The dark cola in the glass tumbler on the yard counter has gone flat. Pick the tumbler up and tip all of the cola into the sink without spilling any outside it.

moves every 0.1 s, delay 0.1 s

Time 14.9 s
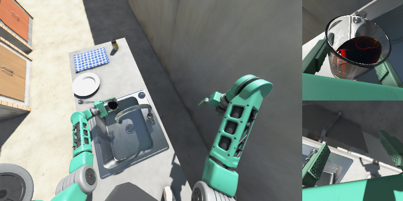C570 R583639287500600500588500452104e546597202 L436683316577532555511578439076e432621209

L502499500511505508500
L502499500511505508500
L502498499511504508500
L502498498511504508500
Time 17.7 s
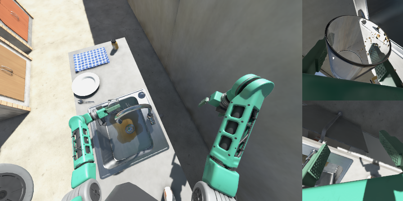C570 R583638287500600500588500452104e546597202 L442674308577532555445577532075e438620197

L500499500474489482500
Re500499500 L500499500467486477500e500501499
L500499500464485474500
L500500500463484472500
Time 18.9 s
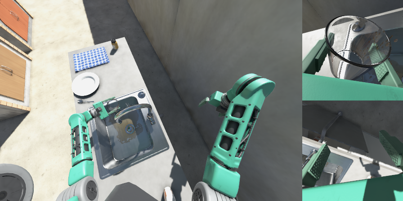C568 R585636291500600500588500452104e549594206 L441672321573532561541551424075e438616205

L482498541489486491500
L482499542489486491500
L482501542490486490500
L482502541490486489500
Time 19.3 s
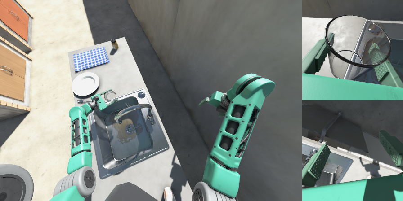C568 R585636291500600500588500452104e549594206 L434672337565532569561532428075e433618213

L482505540490486489500
L482508540490486489500
L483513539491486489500
L484518536491487489500
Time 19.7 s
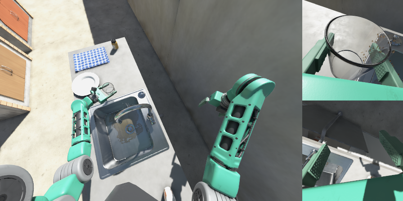C568 R585636291500600500588500452104e549594206 L427676353557532576577512437075e427620224

L487523529493488491500
L490525522494490493500
L494525513497494496500
L496521507499498498500
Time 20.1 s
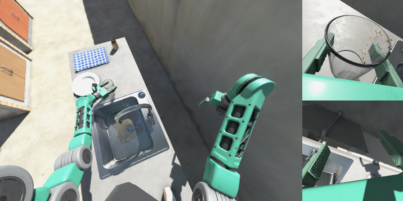C568 R585636291500600500588500452104e549594206 L423686361551532580584501446075e424622232

L498516503
L499512502
L499509500
L500506500
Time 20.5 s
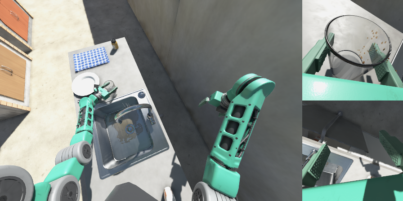C568 R585636291500600500588500452104e549594206 L423690361551532580584501446075e422623235

hold
L500501500
Le503508494
Le503508494
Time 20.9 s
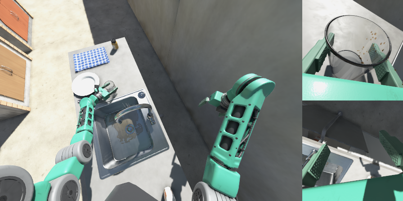C568 R585636291500600500588500452104e549594206 L423691362551532580584500446075e422623235

hold
hold
hold
L500501500499500500517
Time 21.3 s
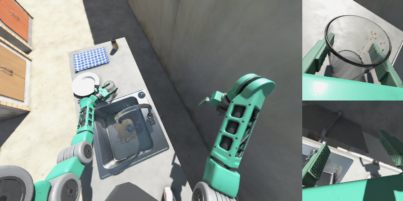C568 R585636291500600500588500452104e549594206 L423691362551532580584500446075e423625235

hold
hold
hold
hold
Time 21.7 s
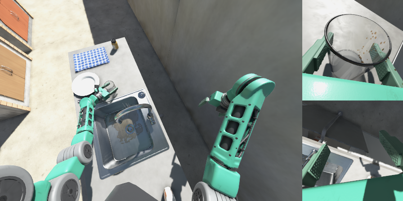C568 R585636291500600500588500452104e549594206 L423691361551533579584500446092e423625235

hold
hold
hold
L499499497500500500511
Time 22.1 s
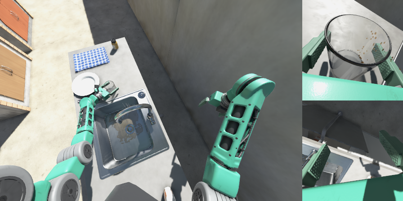C568 R585636291500600500588500452104e549594206 L423691362551533579584500446093e423624235

L496497493
L491494486
L485489478
L482484472
